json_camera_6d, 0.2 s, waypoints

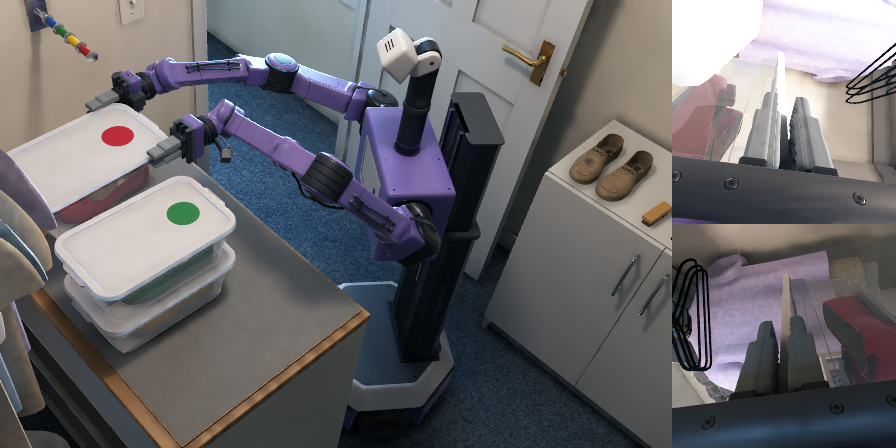R -562 -264 1696, -66 49 -57, -11 69 72, 13. L -398 -146 1608, -66 49 -57, 11 -69 -72, 13. Base. Camera 2204, 11 -69 -72
{"right": {"position": [-0.562, -0.264, 1.696], "rotation": [-0.746, -0.533, 0.399, -0.109, 0.689, 0.717], "gripper": 0.013}, "left": {"position": [-0.398, -0.146, 1.608], "rotation": [0.745, 0.534, -0.399, 0.110, -0.689, -0.716], "gripper": 0.013}, "base": [0.000, 0.000, 0.000]}

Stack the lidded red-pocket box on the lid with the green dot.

{"right": {"position": [-0.550, -0.309, 1.648], "rotation": [-0.740, -0.541, 0.400, -0.125, 0.695, 0.708], "gripper": 0.000}, "left": {"position": [-0.389, -0.190, 1.559], "rotation": [0.739, 0.543, -0.399, 0.122, -0.690, -0.713], "gripper": 0.000}, "base": [0.000, 0.000, 0.000]}
